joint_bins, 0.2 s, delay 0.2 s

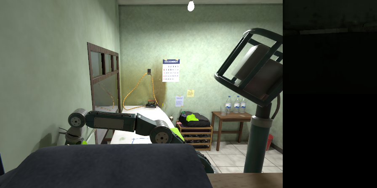R joints -4 38 45 -1 77 4, 694 38 366, 35 0 -94, 0 -100 0, 52. Base. Camera 357 633 789, 0 -98 -22, -100 0 -1

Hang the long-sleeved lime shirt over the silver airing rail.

128 125 124 127 125 128 190 128 128 128
